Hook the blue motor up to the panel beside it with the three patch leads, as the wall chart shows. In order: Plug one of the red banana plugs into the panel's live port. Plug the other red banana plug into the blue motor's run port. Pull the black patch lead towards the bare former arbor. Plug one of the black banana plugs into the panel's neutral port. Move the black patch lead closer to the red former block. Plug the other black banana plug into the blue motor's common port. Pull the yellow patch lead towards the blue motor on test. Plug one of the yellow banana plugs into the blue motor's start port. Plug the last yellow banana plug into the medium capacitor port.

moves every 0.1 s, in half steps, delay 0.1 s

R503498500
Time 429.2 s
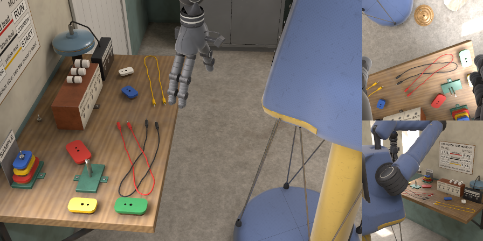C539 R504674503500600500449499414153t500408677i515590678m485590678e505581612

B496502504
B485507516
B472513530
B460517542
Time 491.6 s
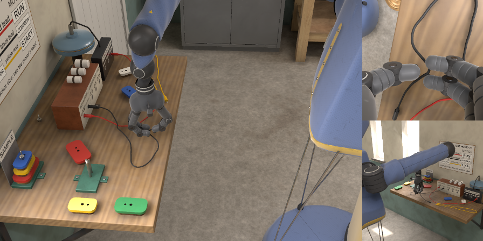C539 R466751538500600500401500485005t500485659i515513661m485511660e507624632

R501544431499482501500t500504500i500494500m500495500e477538440
R499536446499490501500t500505499i500494499m500495500e482530448
R501524463499496501500t500505499i500494499m500495500
R502510482t500505500
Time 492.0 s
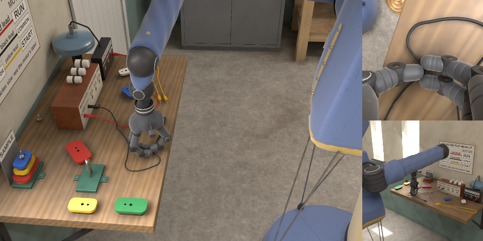C539 R465760525500600500403500475000t500490659i515506660m485506660e502630618

Rt500505500
R501498499t500502498m500497498
Rt500509494i500491495m500491495
Rt500512491i500488493m500488493
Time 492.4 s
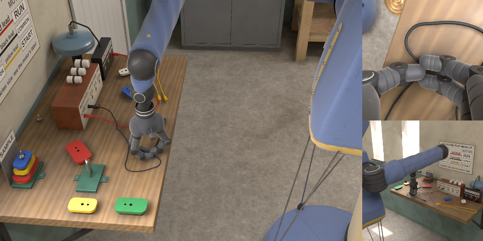C539 R466760523500600500403500474000t500492660i515505661m485505661e502631617

Rt500505494i500497495m500496495
Rt500489500i500513499m500513499
Rt500477499i500524499m500525499
R500498497t500475502m500525501
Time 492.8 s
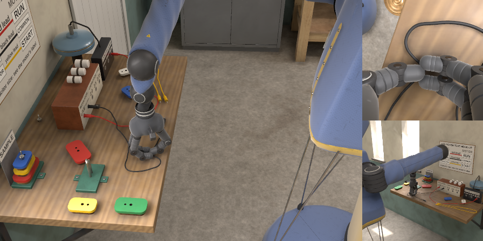C539 R465761523500600499403500474000t500488658i515509659m485509659e502631617

Ri500523500m500523500
Rt500493500i500517499m500516499
Ri500513500m500512500
Ri500508500m500507500
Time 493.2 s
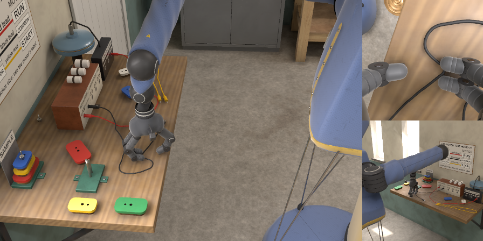C539 R465761523500600499403500474047t500467659i515535659m485536659e502631617

Ri500503500m500502500
Ri500500501m500499501
Ri500498501m500497501
Ri500496501m500496501
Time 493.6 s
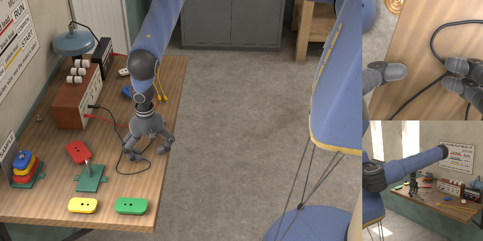C539 R465761523500600499403500474051t500466659i515539659m485539660e502631617

Rt500501500i500495501m500495501
R499500499i500494500m500495500
R497500497i500494500m500495500
R497500497i500495500m500496500
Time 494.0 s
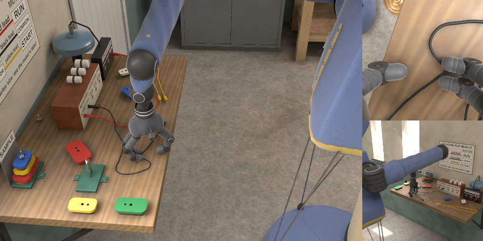C539 R465761523500600499403499474045t500467659i515535660m485534660e502631617

R497498497i500496500m500497500
R497498497m500498500
R497496497
R497492497
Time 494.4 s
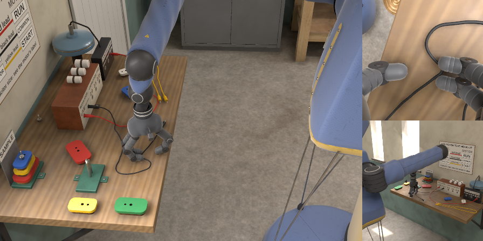C539 R464761523500600499403500474041t500467659i515530660m485530660e502631616

R497478497
R500464497
R501448499i500501500m500501500
R501440499e506466500
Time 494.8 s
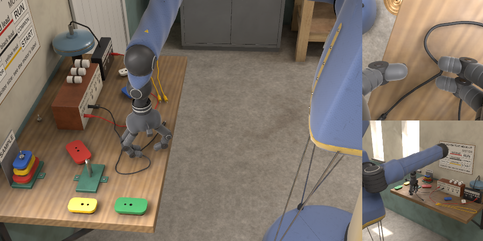C539 R464755523500600500403500474041t500467659i515530660m485530660e502629616

R501458499e504472496
R503484497m500501500e500492494
Ri500501500
Rm500501500
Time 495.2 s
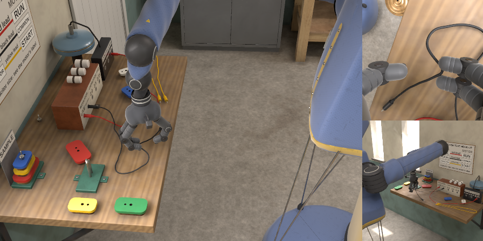C539 R464748523500600500403500474042t500467659i515531660m485531660e503623617

hold
hold
Rm500493504
Rm500496504
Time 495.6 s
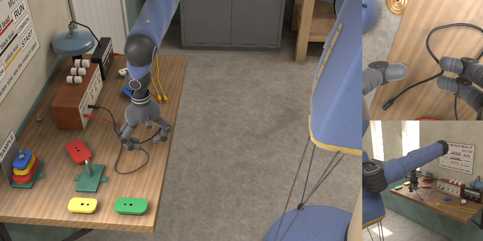C539 R464748523500600500403500474042t500467659i515532660m485531660e503623617

Rm500497504
Rm500503504
Rm500504504
Rm500505504
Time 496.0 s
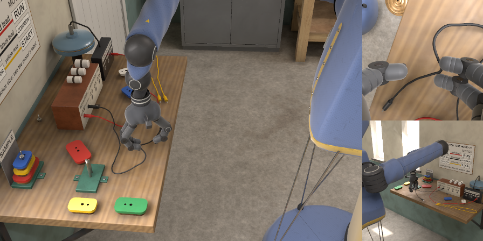C539 R464748523500600500403500474041t500467659i515532660m485529666e503623617

Rm500505504
Rm500505504
Rm500505504
Rm500505504
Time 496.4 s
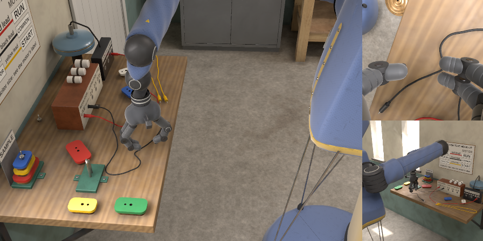C539 R464748523500600500403500474044t500467659i515532660m485535671e503623617

Rm500505504
Rm500506503
Rm500506503
Rm500506503
